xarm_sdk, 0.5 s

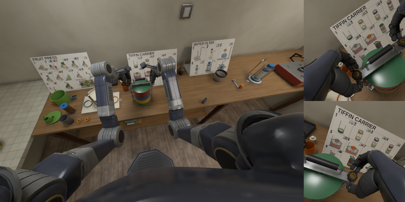R 583 -118 242, 3 22 -98, 99 -16 -1, 32, tips 15 23 124, 24 71 125, 6 71 125, -9 39 62, -22 40 57. L 589 43 245, -5 -22 -97, -98 21 0, 33, tips 16 -23 124, 24 -71 125, 7 -71 125, -10 -40 63, -22 -40 57. Base. Camera 101 -15 745, 52 -11 -84, -21 -98 0
right.set_servo_cartesian([583.2, -118.2, 241.9, -179.7, -12.5, 80.5])
right.set_gripper_position(285)
right.move_thumb(14.5, 23.5, 123.8)
right.move_index(23.8, 70.7, 125.0)
right.move_middle(6.1, 70.5, 124.5)
right.move_ring(-9.5, 39.3, 61.9)
right.move_little(-21.6, 39.7, 56.7)
left.set_servo_cartesian([588.6, 43.3, 244.6, 179.8, -13.1, -101.8])
left.set_gripper_position(293)
left.move_thumb(15.9, -22.8, 124.2)
left.move_index(23.9, -71.0, 125.2)
left.move_middle(6.8, -70.9, 124.8)
left.move_ring(-9.8, -39.9, 62.9)
left.move_little(-21.6, -39.8, 56.8)
base.move(0.0, 0.0, 0.0)

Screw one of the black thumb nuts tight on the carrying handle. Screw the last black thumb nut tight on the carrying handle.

right.set_servo_cartesian([586.0, -119.8, 242.0, -179.9, -13.1, 131.8])
right.set_gripper_position(207)
right.move_thumb(14.7, 30.1, 124.8)
right.move_index(23.8, 63.9, 126.0)
right.move_middle(6.1, 63.5, 125.4)
right.move_ring(-9.5, 40.3, 65.8)
right.move_little(-20.7, 38.6, 59.2)
left.set_servo_cartesian([588.9, 42.4, 244.3, 179.8, -13.0, -51.6])
left.set_gripper_position(207)
left.move_thumb(15.4, -30.2, 124.1)
left.move_index(23.9, -63.1, 125.2)
left.move_middle(6.8, -64.0, 124.8)
left.move_ring(-9.8, -39.9, 64.9)
left.move_little(-20.7, -38.8, 59.5)
base.move(0.0, -0.2, 0.0)
